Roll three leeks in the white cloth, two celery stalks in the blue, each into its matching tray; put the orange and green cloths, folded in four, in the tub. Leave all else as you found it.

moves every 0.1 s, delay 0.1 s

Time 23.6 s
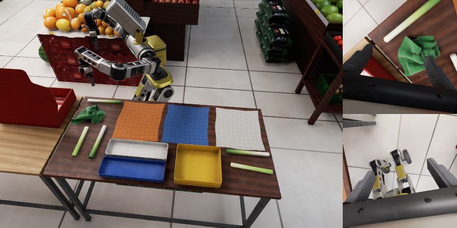C546 R365724641500600500476500597098e363689708 L371739554500600500561500420098e434693514

R509511464500505500500e490486469 L519504454500487500500e532504480
R510512463499505500495e490488466 L518505454500486499495e531504483
R510515461499505500500e490491464 L517506453500485499500e529506485
R509516459499506500494e491492460 L516507452500485500494
R510517458500506500500e492494457 L515507452499485500500
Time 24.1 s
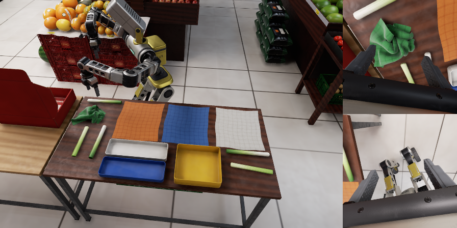C546 R369730623500600500485500599087e358684693 L380742530500600500578500437087e448695506

R510518457500506500495e494496455 L513508452499485500495
R510520456499505500500e496499455 L511510453500486500500
R510522456499505500496e499502454 L510512455500488500496
R509524457500505500500e501505454 L509515457500489499500
R509524457499505500496 L507517459499490500496
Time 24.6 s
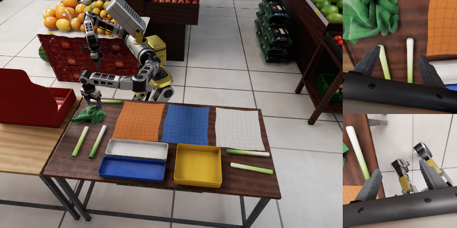C546 R376742596500600501497499600072e356683662 L388748502500600501592500462072e460701502

R508526458499505500500 L506519461499491500500
R508527459499504500496 L506521463500491500496
R508529459499504500500 L505522464500491500500
R507529460500504500497 L504523466499491500497
R506526464500504500500 L502521471499492500500
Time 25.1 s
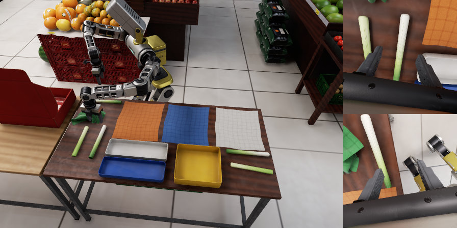C546 R381757573500600500505500600061e360691639 L391759481500600501598500479061e460706501

R505523470499504501500 L501519476500494500500
R504518477 L500515482500495500500
R503513483499501500500 L500511487499496500500
R501507491 L500505493
hold
